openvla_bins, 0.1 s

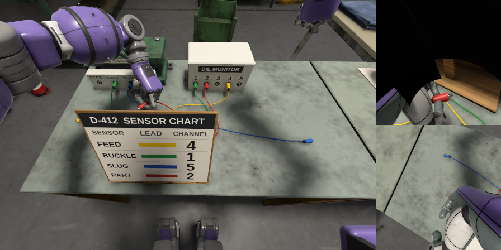R 316 -298 373, 31 -43 85, 13 90 41, 16, tips 17 25 106, 17 68 108, 6 43 74, -10 40 66. L -145 -60 492, -25 75 61, -79 -53 32, 3, tips 18 -34 106, 19 -58 108, 7 -45 62, -10 -43 55. Base. Head 0 59. Camera 488, 0 -51 -86

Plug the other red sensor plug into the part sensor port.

128 128 128 128 128 128 42 128 128 128 128 128 128 128 128 128 128 128 128 128 127 129 128 134 140 0 128 128 128 128 128 128 128 128 128 128 128 128 128 128 128 128 128
